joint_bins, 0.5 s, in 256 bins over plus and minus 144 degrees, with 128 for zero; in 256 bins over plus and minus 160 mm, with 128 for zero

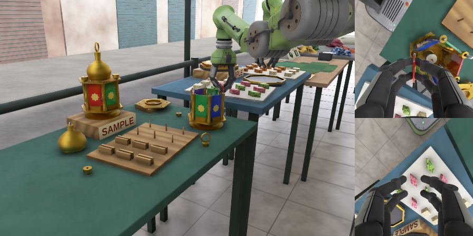R joints 40 -17 74 57 117 151 25, 392 -461 202, 0 0 -100, 61 79 0, 28, tips 19 -22 146, 18 22 146, -18 22 146, -18 -22 146. L joints -41 8 49 48 131 134 29, 448 -126 151, -1 0 -100, 79 61 0, 0, tips 19 7 145, 18 -7 146, -18 -7 146, -18 7 146. Torso joints 798. Base. Camera -38 878 422, 54 -77 -34, -82 -57 0

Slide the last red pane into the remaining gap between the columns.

128 128 128 128 128 128 128 58 128 128 128 128 128 128 128 128 128 128 128 128 128 128 127 128 129 127 128 0 128 128 128 128 128 128 128 128 128 128 128 128 128 128 128 128
